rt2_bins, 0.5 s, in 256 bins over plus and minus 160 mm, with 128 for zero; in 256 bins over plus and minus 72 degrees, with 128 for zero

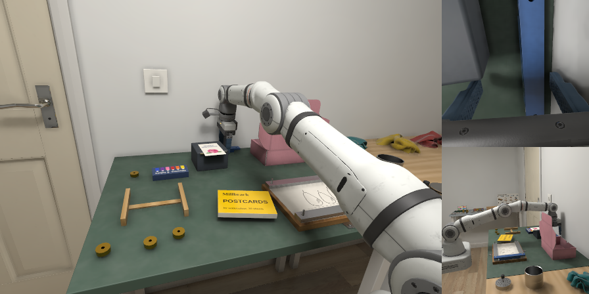R 834 -85 39, 10 -1 -99, 98 -15 10, 84. Camera 28 328 376, 84 -41 -35, -43 -90 4

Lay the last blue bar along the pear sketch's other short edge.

0 129 128 118 128 128 128 61
